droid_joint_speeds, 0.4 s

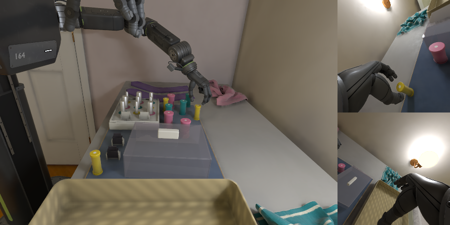R joints -14 128 25 111 103 -53 41, 502 -298 1134, 0 0 -100, 100 0 0, 81, tips 13 -10 103, 18 89 104, 3 90 105, -11 90 102, -24 88 86. L joints 93 30 -113 73 80 -33 29, 668 127 871, 4 -1 -100, -91 42 -4, 37, tips 13 -15 105, 20 -64 105, 5 -64 105, -8 -34 55, -18 -33 50. Torso joints 682. Base. Camera 630 -569 1143, -10 90 -43, 99 13 5

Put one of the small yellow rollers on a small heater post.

[0.00, 0.00, 0.00, 0.00, 0.00, 0.00, 0.00, 0.00, 0.000, 0.000, 0.000, 0.000, 0.000, 0.000, 0.000, 0.000, 0.000, 0.000, 0.000, 0.000, 0.000, 0.000, 0.000, -0.14, -0.06, 0.00, -0.14, -0.03, 0.09, -0.03, 0.67, 0.000, -0.012, 0.000, 0.000, 0.011, 0.000, 0.000, 0.012, 0.000, 0.000, 0.000, 0.000, 0.000, 0.000, 0.000, 0.000, 0.000, 0.000, 0.000]
